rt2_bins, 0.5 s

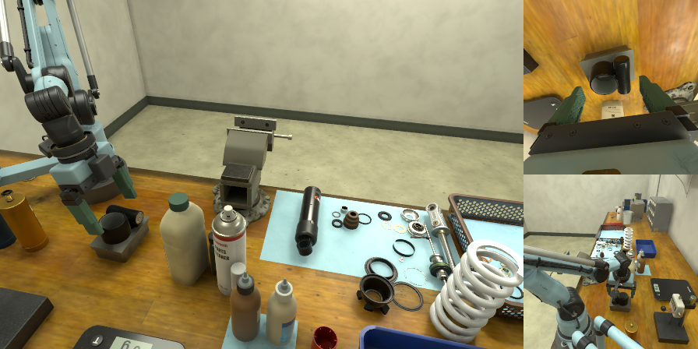R 237 3 96, 18 15 -97, -65 76 0, 94. Camera 756 -16 509, -66 47 -59, 56 83 2

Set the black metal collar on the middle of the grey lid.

0 128 128 165 128 128 128 0
